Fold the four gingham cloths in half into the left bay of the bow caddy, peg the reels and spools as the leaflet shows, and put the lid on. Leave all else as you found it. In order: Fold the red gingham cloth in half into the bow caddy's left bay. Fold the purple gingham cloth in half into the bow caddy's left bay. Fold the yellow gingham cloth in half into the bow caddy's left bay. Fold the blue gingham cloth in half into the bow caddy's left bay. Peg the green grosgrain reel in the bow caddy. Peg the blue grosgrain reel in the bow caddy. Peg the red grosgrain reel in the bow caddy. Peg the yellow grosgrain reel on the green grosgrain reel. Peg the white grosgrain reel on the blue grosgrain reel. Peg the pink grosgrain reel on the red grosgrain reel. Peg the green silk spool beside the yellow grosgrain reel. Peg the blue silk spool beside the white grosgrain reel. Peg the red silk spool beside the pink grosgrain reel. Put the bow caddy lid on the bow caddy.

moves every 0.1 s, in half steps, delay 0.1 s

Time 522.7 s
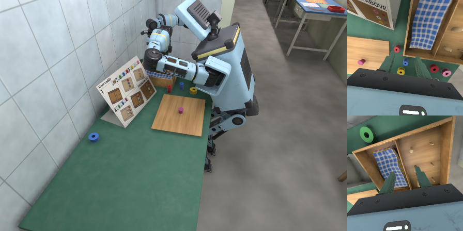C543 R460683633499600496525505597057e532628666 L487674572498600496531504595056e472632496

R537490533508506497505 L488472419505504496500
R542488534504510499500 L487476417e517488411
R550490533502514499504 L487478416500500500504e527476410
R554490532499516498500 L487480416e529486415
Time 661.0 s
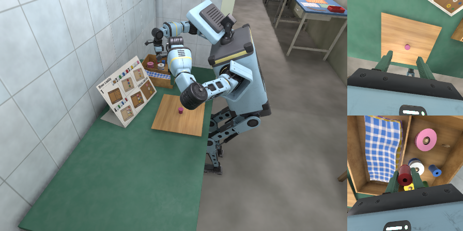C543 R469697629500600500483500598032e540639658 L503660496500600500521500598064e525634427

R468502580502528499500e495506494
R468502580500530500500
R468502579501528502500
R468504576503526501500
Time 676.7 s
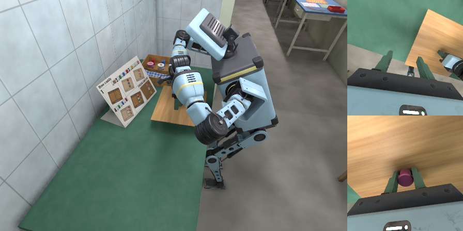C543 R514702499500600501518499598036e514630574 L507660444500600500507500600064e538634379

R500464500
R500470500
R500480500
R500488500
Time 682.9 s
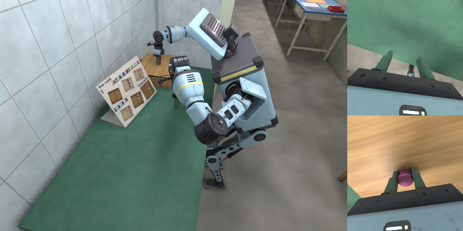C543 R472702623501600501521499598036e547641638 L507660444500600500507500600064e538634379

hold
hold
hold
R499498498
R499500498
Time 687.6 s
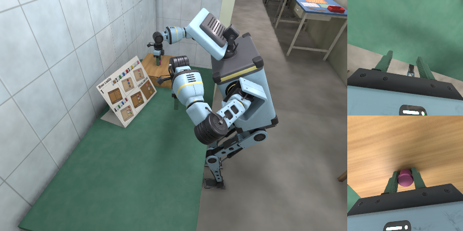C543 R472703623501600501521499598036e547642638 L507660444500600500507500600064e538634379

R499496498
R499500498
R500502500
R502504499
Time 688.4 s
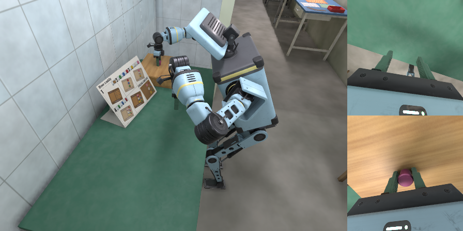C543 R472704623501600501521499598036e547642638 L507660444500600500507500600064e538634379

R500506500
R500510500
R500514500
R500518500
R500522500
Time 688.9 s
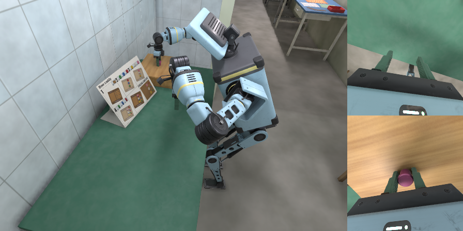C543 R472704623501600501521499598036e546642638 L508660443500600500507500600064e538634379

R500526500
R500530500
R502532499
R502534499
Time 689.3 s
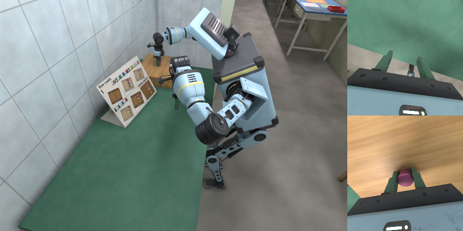C543 R472704623500600501521499598036e546642638 L508660443500600500507500600064e538634379

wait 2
R502524499
R502516499
R500508500
R500502500
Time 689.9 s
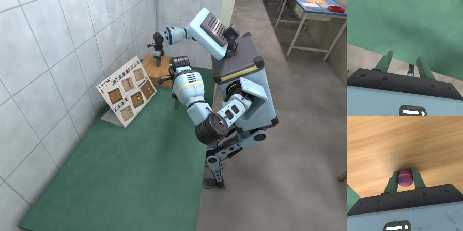C543 R472704623501600501521499598036e547643638 L507660443500600500507500600064e538634379

R500500500
R500502500500500500533
hold
hold
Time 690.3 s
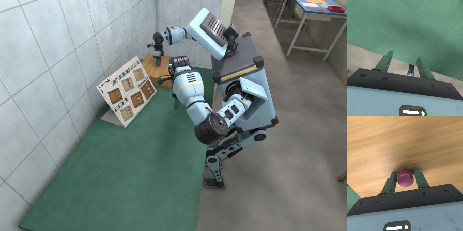C543 R472704623500600501521499598060e547643639 L507659444500600500507500600064e538634379

hold
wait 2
R500498500
R500490500
R500480500
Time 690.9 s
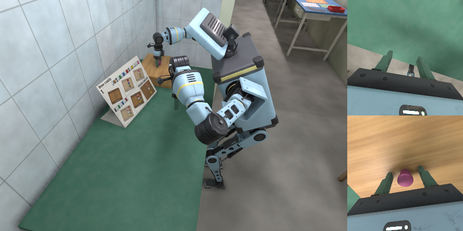C543 R472703623501600501521499598069e547642638 L507660444500600500507500600064e538634379

R500468500e499482496
R500460500
R500454500
R502450499
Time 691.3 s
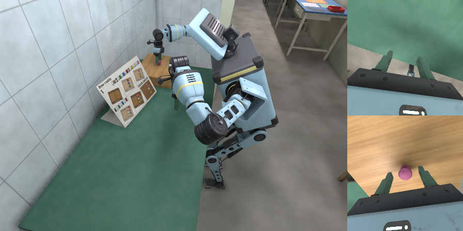C543 R472695623500600501521499598069e547639638 L507660444500600500507500600064e538634379

R510450499
R522454497499500498509
R545462495
R567468492500500500511e557490531
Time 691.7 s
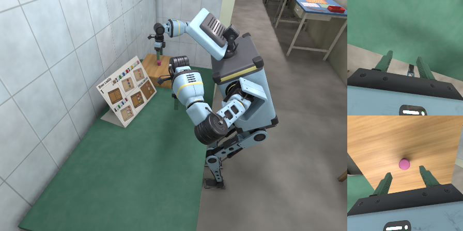C543 R477685622501600501521499598078e552636640 L507660444500600500507500600064e538634379

R578476493e564494533
R580480492500500500508
R579482490
R579482490497500499507
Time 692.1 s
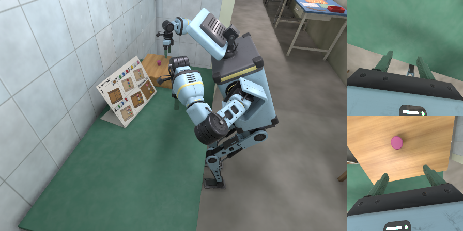C543 R494680620500600501521499598093e566636648 L507660444500600500507500600064e538634379

R582482492
R580482492500500500507
R575484492
R569484492499500498503
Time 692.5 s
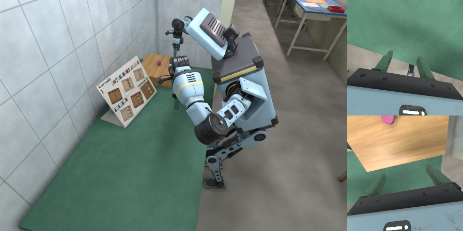C543 R511676619499600501521499598107e579641652 L507660444500600500507500600064e538634379

R555488494
R539492495
R520496497
hold
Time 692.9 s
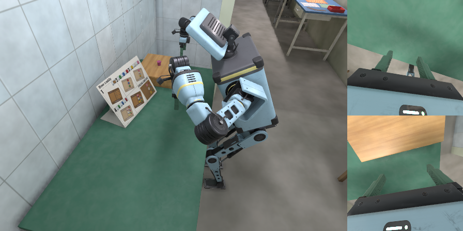C543 R520674618500600501521499598110e585643653 L507660444500600500507500600064e538634379

hold
hold
hold
hold
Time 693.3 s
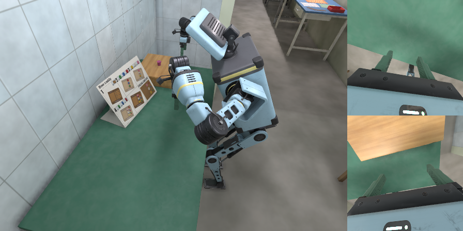C543 R520674618500600500521499598110e585643653 L507660444500600500507500600064e538634379

hold
hold
hold
hold
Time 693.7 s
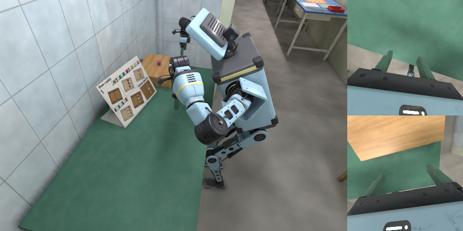C543 R520674618500600500521499598110e585643653 L507660444500600500507500600064e538634379

hold
hold
hold
hold
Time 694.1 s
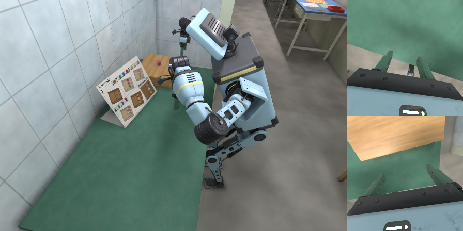C543 R520674618500600500521499598110e585643653 L507660444500600500507500600064e538634379

done
